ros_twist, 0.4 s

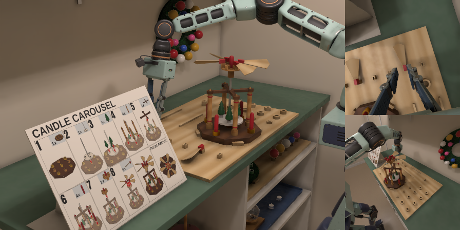R 641 243 112, 0 23 -97, 100 -4 -1, 28. Base. Camera -272 1395 649, 55 -76 -35, -81 -59 0

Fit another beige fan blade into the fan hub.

twist: {linear: {x: 0.008, y: 0.005, z: -0.042}, angular: {x: -0.01, y: 0.00, z: 0.06}}
gripper: {position: 0.028}
cmd_vel: {linear: {x: 0.000, y: 0.000}, angular: {z: 0.000}}
